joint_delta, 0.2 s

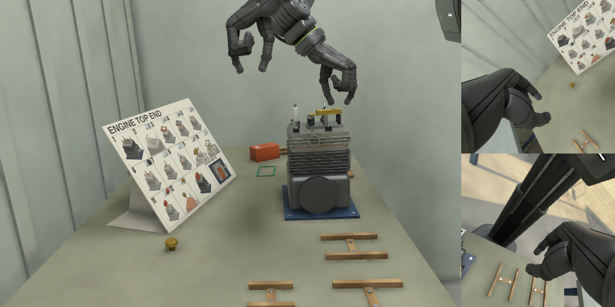R joints 95 0 -109 89 134 -76 -104, 324 84 1044, 0 0 -100, -100 1 0, 10, tips 13 24 105, 13 55 105, 5 37 62, -9 34 55, -18 33 50. L joints 86 77 -82 133 60 -73 60, 453 271 1136, 0 0 -100, -100 0 0, 14, tips 12 -21 104, 12 -59 106, 5 -37 62, -8 -33 56, -18 -33 50. Torso joints 838. Base. Camera 268 935 1184, 32 -91 -27, -95 -31 -8

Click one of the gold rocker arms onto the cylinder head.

R500499500498500499499500t500500500i499500500m500500500r500500500l500500500 L500500500498500501499501t500500500i500501500m500500500l500500499 B512441531
